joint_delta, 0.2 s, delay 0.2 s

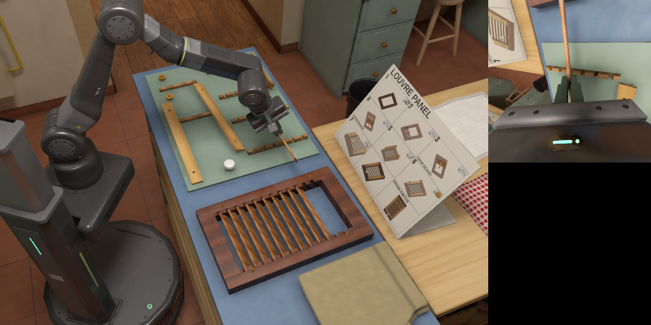R joints 67 39 74 12 44 68, 279 -587 990, 29 -30 -91, -56 72 -41, 5. Torso joints 451. Base. Camera -695 -747 2001, 62 17 -76, 27 -96 0

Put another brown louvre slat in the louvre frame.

R620516470616499307495
